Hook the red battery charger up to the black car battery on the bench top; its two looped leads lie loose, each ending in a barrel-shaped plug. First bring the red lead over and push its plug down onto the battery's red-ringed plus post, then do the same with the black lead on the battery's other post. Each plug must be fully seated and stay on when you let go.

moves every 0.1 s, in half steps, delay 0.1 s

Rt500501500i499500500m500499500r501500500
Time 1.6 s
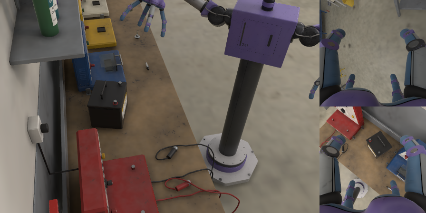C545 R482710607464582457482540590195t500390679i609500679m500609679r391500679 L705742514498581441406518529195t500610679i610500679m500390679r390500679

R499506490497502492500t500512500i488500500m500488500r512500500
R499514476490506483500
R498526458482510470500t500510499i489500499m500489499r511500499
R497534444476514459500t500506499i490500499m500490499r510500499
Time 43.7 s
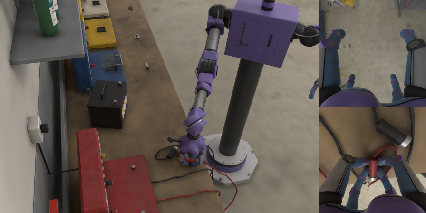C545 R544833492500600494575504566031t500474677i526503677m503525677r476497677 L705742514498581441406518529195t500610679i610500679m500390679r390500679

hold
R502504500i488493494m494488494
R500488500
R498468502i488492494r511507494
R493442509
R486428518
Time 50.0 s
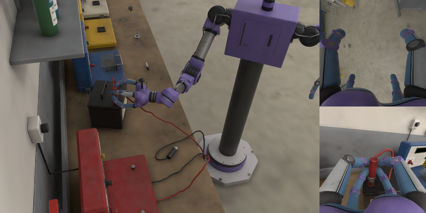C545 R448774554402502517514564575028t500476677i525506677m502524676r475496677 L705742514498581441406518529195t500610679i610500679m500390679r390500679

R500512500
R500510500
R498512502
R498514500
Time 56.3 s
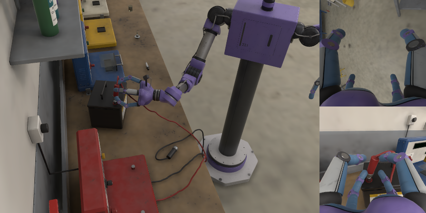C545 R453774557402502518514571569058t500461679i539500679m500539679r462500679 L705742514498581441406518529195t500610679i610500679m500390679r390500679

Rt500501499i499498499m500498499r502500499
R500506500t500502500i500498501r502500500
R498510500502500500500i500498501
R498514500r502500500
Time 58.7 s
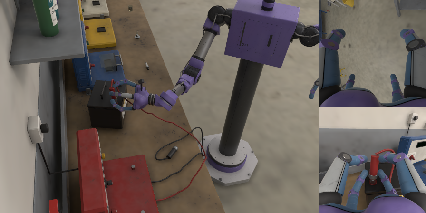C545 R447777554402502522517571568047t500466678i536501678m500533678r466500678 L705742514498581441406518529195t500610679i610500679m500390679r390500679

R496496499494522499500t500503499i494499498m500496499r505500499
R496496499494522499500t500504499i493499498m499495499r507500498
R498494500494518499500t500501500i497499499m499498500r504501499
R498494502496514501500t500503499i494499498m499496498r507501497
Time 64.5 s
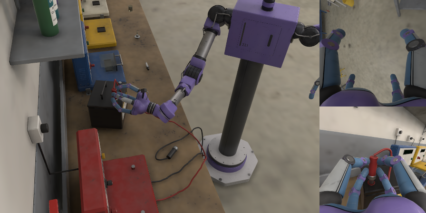C545 R449777553407486535519563575030t500475678i527504678m502525678r472498679 L705742514498581441406518529195t500610679i610500679m500390679r390500679

Ri500496499m498500500
Rt500499501i500496500r502502500
hold
R498502502
Rt500498500i501497500m498502500r500502499
Rt500495500i504497500m498505501r497502500
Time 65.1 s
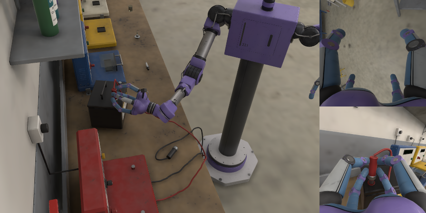C545 R449777553407486535519563575032t500474679i527503678m502526678r472498679 L705742514498581441406518529195t500610679i610500679m500390679r390500679

Rt500493500i505497500m498507501r495502500
Ri505497500m498507501r495503500
Ri504498501m499506501
Rm498505501
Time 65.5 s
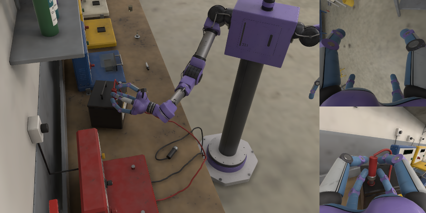C545 R449777553407486535519563575043t500468679i532501678m501531678r468499679 L705742514498581441406518529195t500610679i610500679m500390679r390500679

Ri501500500
R500502500498500500500m498503501r501500500
R500502500490498503500i499500500
R500500500483498506500
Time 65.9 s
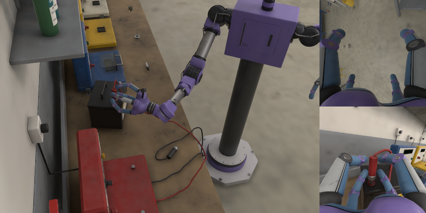C545 R449777553407487535518564574047t500467679i534500679m500534679r466500679 L705742514498581441406518529195t500610679i610500679m500390679r390500679

R500500500487498506500
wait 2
R500502500
R502502500
R510500497m498502500
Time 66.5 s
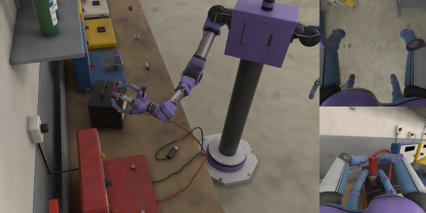C545 R449777553407486535516570570047t500467679i533500679m500534679r467500679 L705742514498581441406518529195t500610679i610500679m500390679r390500679

R517498492
R527498488
R536494483
R547490476
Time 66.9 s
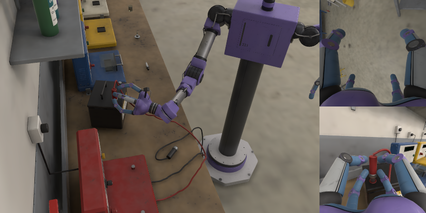C545 R452777552407486534516570570047t500467679i533500679m500533679r467500679 L705742514498581441406518529195t500610679i610500679m500390679r390500679

R553488473t500496500i504500500m499506501r496500500
R545490476
R532490482t500497500m500505500
R517494490
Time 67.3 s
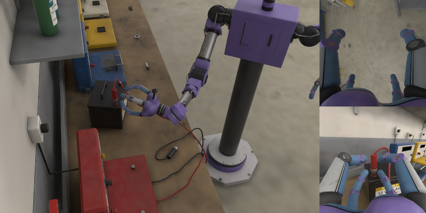C545 R462774547407487534516570570054t500464679i535500679m499537679r465500679 L705742514498581441406518529195t500610679i610500679m500390679r390500679

hold
hold
Rm500499500
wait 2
R511496494497496494500m501499500
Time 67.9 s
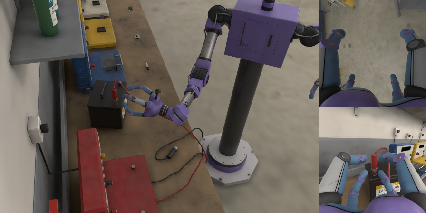C545 R465774546407486535516570570056t500463679i537500679m499539679r463500679 L705742514498581441406518529195t500610679i610500679m500390679r390500679

R522492487496490484500m501499500
R535488477495484476500m501499500
R541486472492480471500m500499500
R548488469491478465500
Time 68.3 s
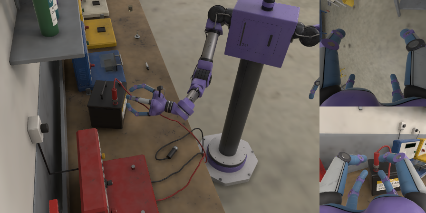C545 R470772542404500526519570569055t500463679i537500679m500538679r463500679 L705742514498581441406518529195t500610679i610500679m500390679r390500679

R550488469495476462500
R548496467497474464500
R548504465497474464500
R546512468501474464500
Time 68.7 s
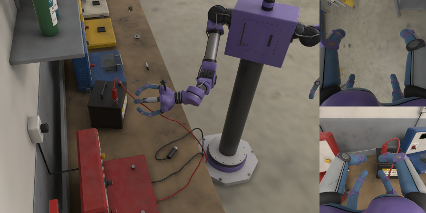C545 R481772535404527508525566571054t500463679i537500679m500537679r463500679 L705742514498581441406518529195t500610679i610500679m500390679r390500679

R546516468503474465500
R544520466505474465500
R544522466505474465500
R544522466505474463500
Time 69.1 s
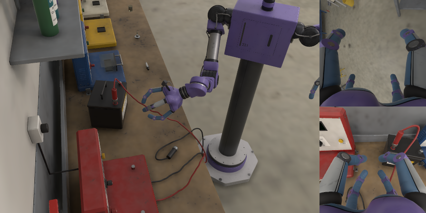C545 R491776527414551492526557578054t500463679i537500679m500537679r463500679 L705742514498581441406518529195t500610679i610500679m500390679r390500679

R544524468505474463500
R542524468505472465500
R540530468507472465500
R536534469509472464500
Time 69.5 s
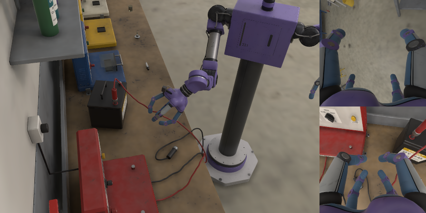C545 R502783520433571479522546586054t500463679i537500679m500537679r463500679 L705742514498581441406518529195t500610679i610500679m500390679r390500679

R534538471512472466500
R531542474514472468500
R527546474516472468500
R523552477518472469500
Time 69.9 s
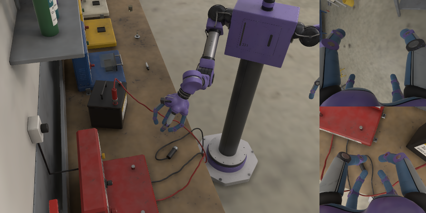C545 R510792513457587476513532594054t500463679i537500679m500537679r463500679 L705742514498581441406518529195t500610679i610500679m500390679r390500679

R521554479518472469500
R521556479518472471500
R519558479519472473500
R520558481517472474500
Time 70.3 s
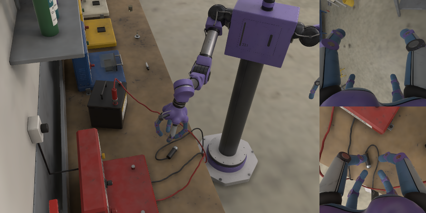C545 R516804508481597483497516599054t500463679i537500679m500537679r463500679 L705742514498581441406518529195t500610679i610500679m500390679r390500679

R516552482515474476500
R510540487512480482500
R507526491509486489500
R502514498
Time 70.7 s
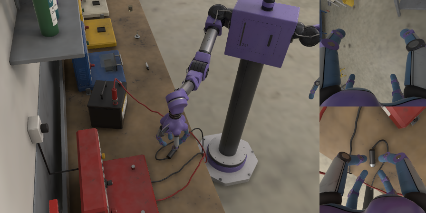C545 R521814505498600493481507598054t500463679i537500679m500537679r463500679 L705742514498581441406518529195t500610679i610500679m500390679r390500679

R500504498500500498500
R500502500
hold
hold
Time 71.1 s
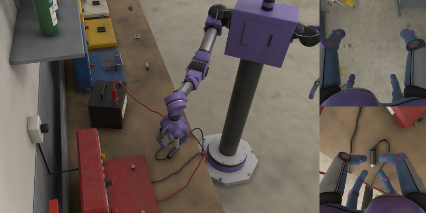C545 R521815505500600494480506598054t500463679i537500679m500537679r463500679 L705742514498581441406518529195t500610679i610500679m500390679r390500679

R498516498
R497534496
R499550496500498500500
R499554494
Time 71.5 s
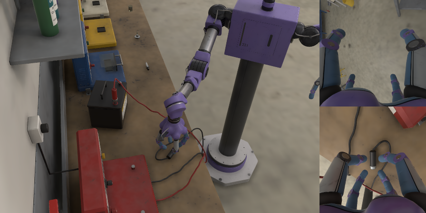C545 R520820504500600494480506598054t500463679i537500679m500537679r463500679 L705742514498581441406518529195t500610679i610500679m500390679r390500679

R499552496
R499544496
R500536498
R500526498t500504500i495500500m500495500r505500500
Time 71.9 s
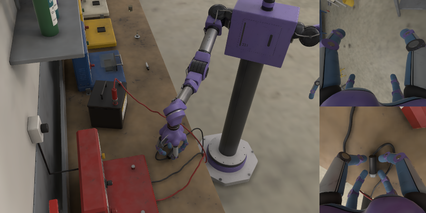C545 R520830504500600494480506598054t500463679i537500679m500537679r463500679 L705742514498581441406518529195t500610679i610500679m500390679r390500679

R500516500
R500508500t500504500i494500500m500495500r505500500
R500508500t500504500i494500500m500496500r505500500
Rt500504500i494500500m500496501r505500500
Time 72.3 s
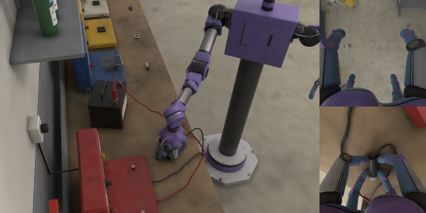C545 R520833503500600494480506598045t500467679i532500679m500532678r468500679 L705742514498581441406518529195t500610679i610500679m500390679r390500679

R502510500t500504500i494500500r505500500
Rt500501500i497500499m501500500r502500499
R502512500t500504497i491500495m500494497r508500496
Rt500509496i485500492m500487494r514500493
